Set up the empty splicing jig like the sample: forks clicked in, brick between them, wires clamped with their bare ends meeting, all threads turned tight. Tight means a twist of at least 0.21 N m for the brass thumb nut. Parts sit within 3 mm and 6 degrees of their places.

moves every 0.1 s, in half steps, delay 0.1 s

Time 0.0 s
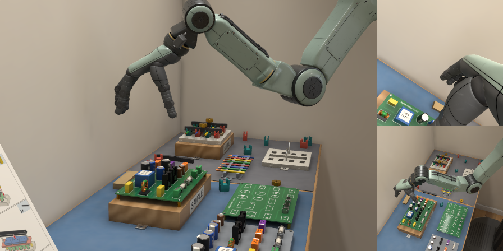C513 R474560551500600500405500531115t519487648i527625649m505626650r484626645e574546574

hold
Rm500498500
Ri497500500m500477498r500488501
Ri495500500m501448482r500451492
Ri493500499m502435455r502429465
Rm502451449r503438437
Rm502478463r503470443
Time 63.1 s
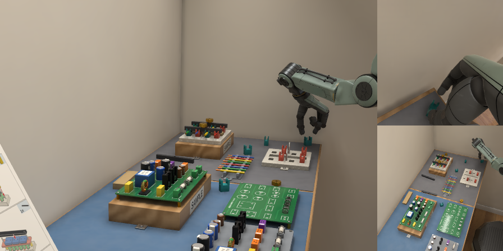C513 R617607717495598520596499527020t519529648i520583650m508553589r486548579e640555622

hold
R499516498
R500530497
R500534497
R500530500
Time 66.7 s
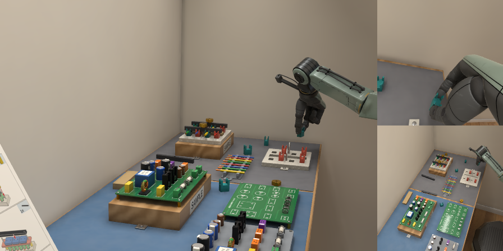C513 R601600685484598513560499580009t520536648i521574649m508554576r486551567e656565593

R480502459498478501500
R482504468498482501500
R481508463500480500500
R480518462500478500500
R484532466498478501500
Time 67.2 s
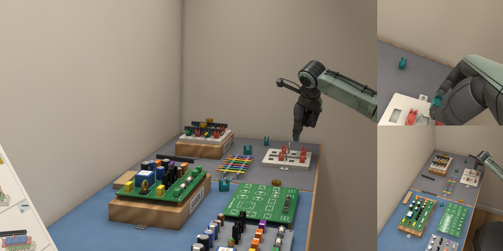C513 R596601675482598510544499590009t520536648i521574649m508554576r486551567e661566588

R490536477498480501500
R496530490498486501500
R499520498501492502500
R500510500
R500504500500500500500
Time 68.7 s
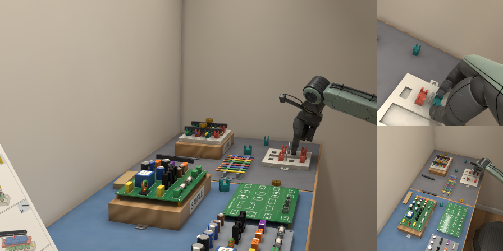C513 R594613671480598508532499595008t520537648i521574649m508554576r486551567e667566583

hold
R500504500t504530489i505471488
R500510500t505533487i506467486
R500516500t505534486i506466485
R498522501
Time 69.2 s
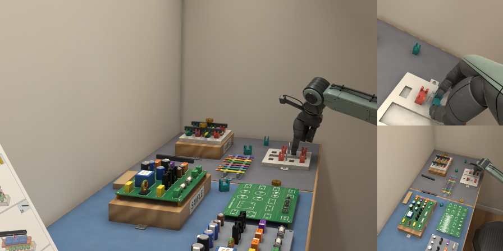C513 R594613671479598508532499595008t520537648i522574649m508554576r486552567e667566583

R500530500t505535486
R500536500t503534486
R500536500
R500534500
R500524500
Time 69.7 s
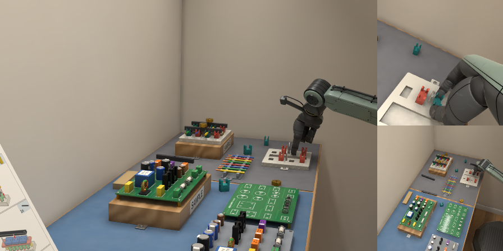C513 R594614671478597509532499595008t520537648i521574649m508554576r486552567e667565583

R500516500
R500508500
R500504500
R500502500
hold
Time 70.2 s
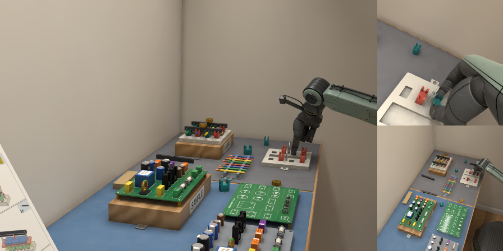C513 R594613671480598508532499595008t520537648i521573649m508553576r486552567e667566583

hold
Rt502518495i503482494
R500502500t500501500i500499500
R500500500t500499500i500501500
R500496500
R500484500t500500499i500500499
R498468501t500500499i500500499
R497456508497500497500t500496500i499504500m500500501r500500501
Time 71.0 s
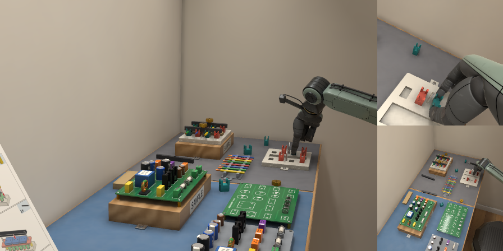C513 R594612671480598508532499595012t520534648i521576650m508553576r486552567e667566583

R493452517498498494500t500494501i499507501m500500502r500498505
R486462533498498494500t500495501m500498509r500497508
R478476545498498494500m500499511r500497508
R481488543498498494500i500502500m500499509r500499507
R485496537498500494500m499501505
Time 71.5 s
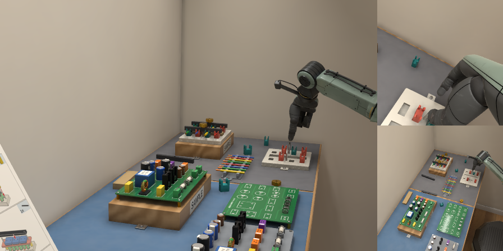C513 R591601679484599505531500595019t520529648i520582650m508552585r486548576e657565591

R479500550499498493500m499500503r500500503
R471500567499498493500
R464500584498498491500m500500502
R461500592496496490500
R466498585496496490500
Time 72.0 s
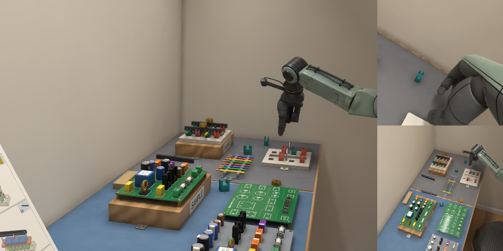C513 R585601694490599503529500596020t520529648i520584650m508552589r486548579e646562603

R471498570499498493500
R479498550500500494500
R486502533502498496500
R488514526500498497500
R490526525499498496500
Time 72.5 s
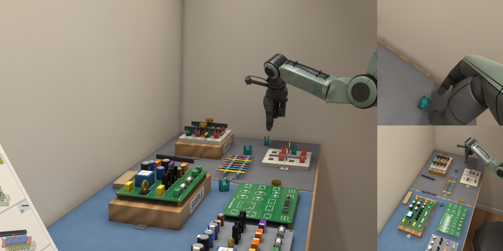C513 R578602712498600500527500596020t520529648i520584650m508552590r486548579e633554620

R493526517
R497522505502500499500
R500512500
hold
hold
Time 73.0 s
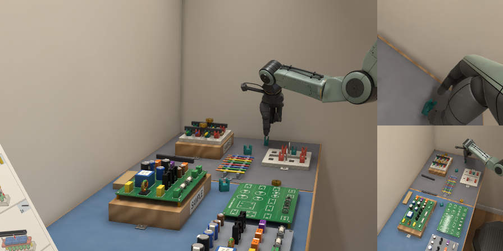C513 R576607715500600500526500596020t520529648i520584650m508552590r486548579e631552621

hold
R499516498
R499530498
R500534500500498500500
R500530500
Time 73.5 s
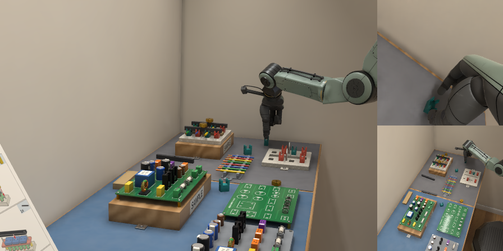C513 R576611715500600500527500596020t520529648i520584650m508552590r486548579e631552621

R502518499
hold
R500500500
hold
Rt500501500i500499500
Rt500504500i500496500
hold
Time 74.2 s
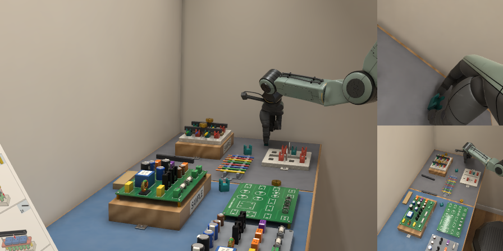C513 R577615715500600500526500597020t520529648i520583650m508552590r486548579e631552621

Rt500504500i500496500
Rt500503500i500496500
Rt499503500i500496500
Rt500503500i501495500
Rt500503500i501495500
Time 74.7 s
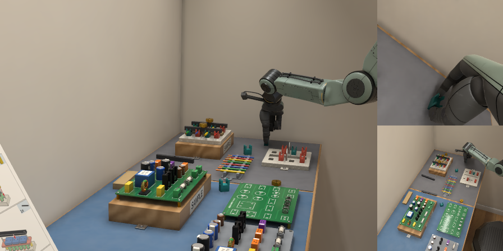C513 R577615715500600500526500597011t519534648i521578650m508552590r486548579e631552621

Ri500497499
Rt501511497i501489497m500500497r500500498
Rt502520494i503481494m500499496r500500496
Rt502522493i503479493
R500498500t502522493i504478492m500500496r500500496
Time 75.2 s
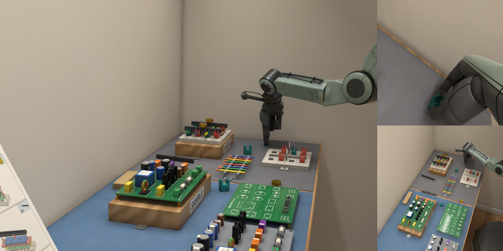C513 R577615715500600500526500597008t520536648i521575650m508552588r486548578e631552621

R499490498t502522493m500500496r500500497
R499476496m500500496r500500497
R501464486500502500500m500500496r500501497
R502456475
R502466459500502500500t503522493m500500496r500501497
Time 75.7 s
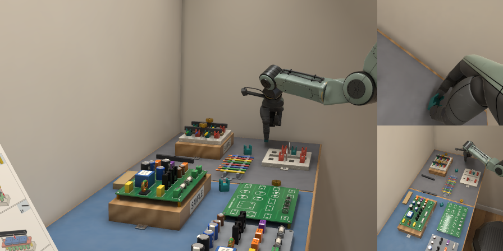C513 R577609713500600500527500596007t519537648i522574650m508552581r486549572e632554619

R501478449
R502490453499502498500m500501497r500501497
R500496460
R501502449499502498500
R501502431500504500500m500501499r500502499
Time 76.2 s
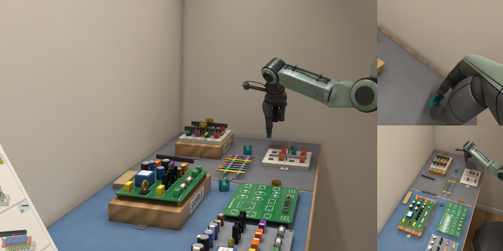C513 R577604701500600500528500596008t519537648i522575650m508553577r486550568e635557613

R503500418
R502500416
R502500435497502500500
R502502459
R499508472499502498500
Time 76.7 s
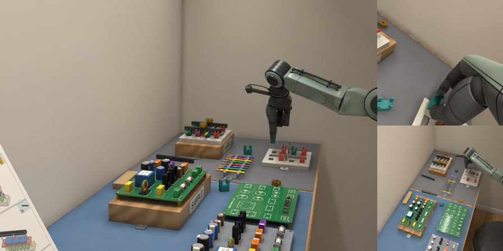C513 R577604681500600501530499595008t519537648i522575650m508554576r486552567e641561601

R501516473
R501518480
R501518492498500501500
R499512498t504522493
R500506500
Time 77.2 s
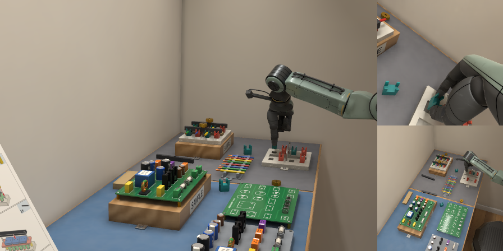C513 R577608675500600500531500595008t519537648i522575650m508554576r486552567e643562599

hold
R500502500
R500500500
hold
hold
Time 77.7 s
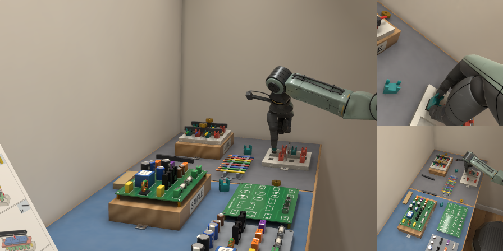C513 R577609675500600500531500595008t520537648i522575650m508554576r486552567e644562599

hold
R499508498503502500500
R499514498504502499500
R502514499
R503510500502500499500
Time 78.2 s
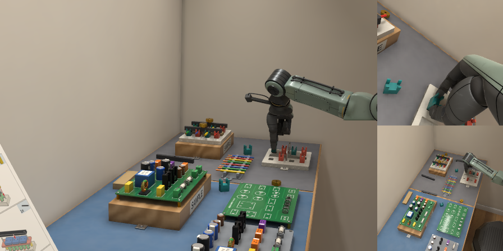C513 R577611675500600502532498595008t520537648i522575650m508554576r486552567e644562598

R503508500
R500506500
hold
hold
hold
R500504500t505532488i505470487
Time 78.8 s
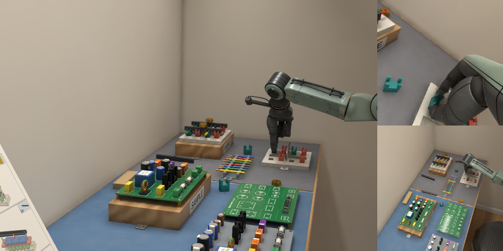C513 R578612676501600502532498595008t520537648i522575650m508554576r486552567e644562598

R500510500t505535486i505466485
R500516500t506536485i507466485
R502522499
R502530499
R502538499t504535485i507465484
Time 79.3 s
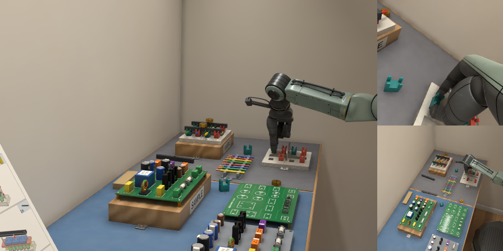C513 R577613676500600503532497595007t520538648i521574650m508554576r486552567e644562598

hold
hold
R501526502
R502516499
R502508499
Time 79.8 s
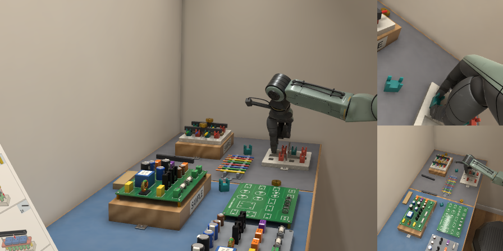C513 R577613676500600503532497595008t519537648i521574650m508554576r486552567e644562598

R502504499
R502504499
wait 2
R500502500t502519495i503482494
Rt499500500i500499500
R502500499t500499500i500501500
R502496499
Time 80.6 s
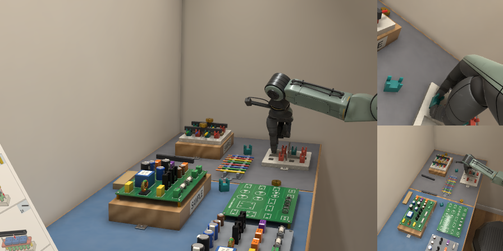C513 R577613676501600502532498595010t519536648i521575650m508554576r486552567e644562598

R500484500t500500499i500500499
R500470500500502500500t500499500i500500499
R498466501500512503500t500496500i499504500m500500501r500500501
R496472501501524504500t500494500i499506500m500499506r500498505
R486476502502532506500t500495501i499506501m500499505r500499506
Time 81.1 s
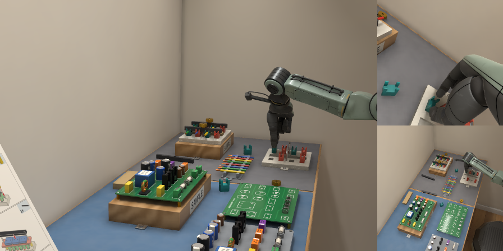C513 R577607676500600502538498592014t519533648i520578650m508554577r486552568e641562599

R479480503502534506500m500499509r500499506
R477486504502534506500r500499506
R476492503502530506500m500500506r500498505
R479496503503524503500r500498505
R484498503501518502500m500500503
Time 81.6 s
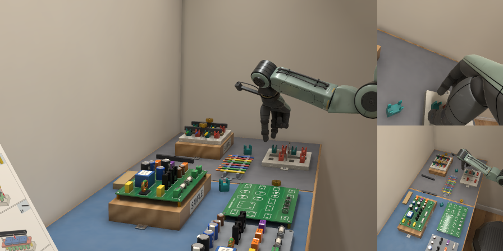C513 R572603676495600506562499578020t519529649i520584650m508552586r487550577e633558603

R481500503501520502500
R476500503503524503500
R471500504504530505500
R469500503505534506500
R467500505505534506500
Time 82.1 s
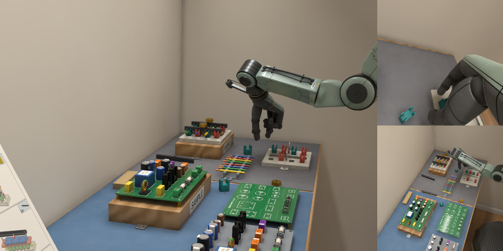C513 R566603677494599510579499562020t519529649i520583650m508552589r486548580e623553608

R469500503504534505500
R476498503503528503500
R481498503504520502500
R484500503504516502500
R483502502503518503500
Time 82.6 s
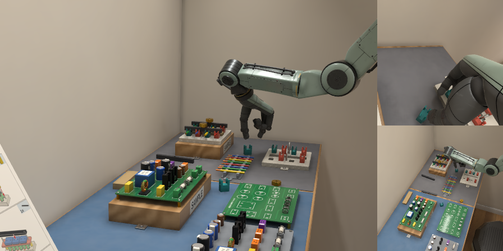C513 R558603679494599516593499537020t519529649i520583650m508552589r486548580e610545613

R483510502503522503500
R486516502504522502500
R493518501503516500500
R497516500500508500500
R500508500
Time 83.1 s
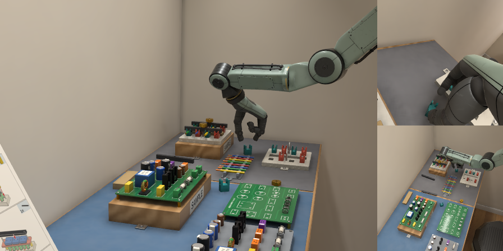C513 R555606679496598521598500519020t519529649i520583650m508552589r486548580e602536618

hold
R502500499500500500500
hold
R500504500
R500516500
